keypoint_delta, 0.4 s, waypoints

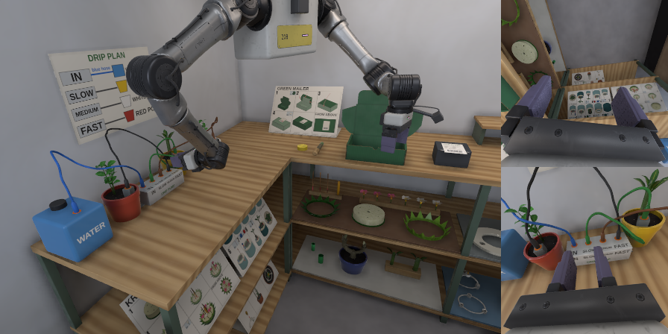R -285 379 933, -88 22 42, 43 0 90, 30. L 435 330 840, 0 100 0, -70 0 -71, 94. Camera 551, -3 41 91, 100 6 0

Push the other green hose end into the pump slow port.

done
